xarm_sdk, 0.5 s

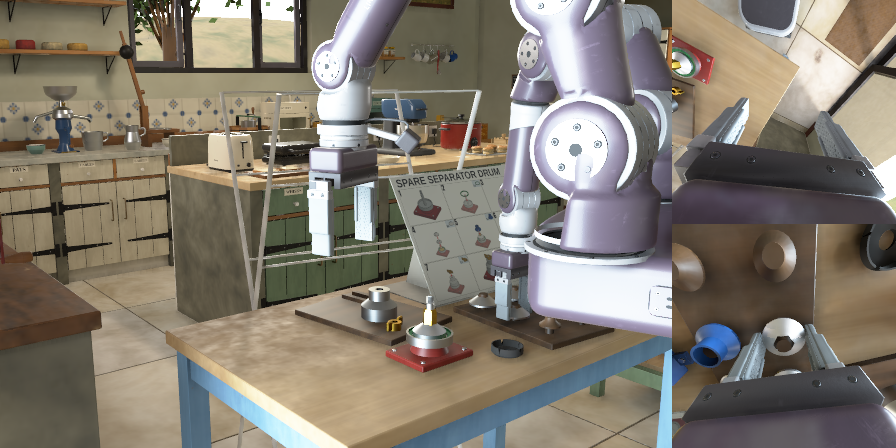R 323 -367 873, -1 1 -100, 33 94 0, 57. L 381 163 1111, 0 0 -100, 0 100 0, 94. Base. Camera -114 940 1315, 54 -82 -20, -84 -55 -1
right.set_servo_cartesian([323.5, -367.4, 873.0, 179.7, -0.4, 160.7])
right.set_gripper_position(514)
left.set_servo_cartesian([380.8, 162.8, 1111.4, -180.0, -0.1, 180.0])
left.set_gripper_position(850)
base.move(0.0, 0.0, 0.0)

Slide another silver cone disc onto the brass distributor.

right.set_servo_cartesian([323.6, -366.4, 898.2, 179.7, -0.4, 160.7])
right.set_gripper_position(423)
left.set_servo_cartesian([380.9, 162.8, 1111.3, -180.0, -0.1, 180.0])
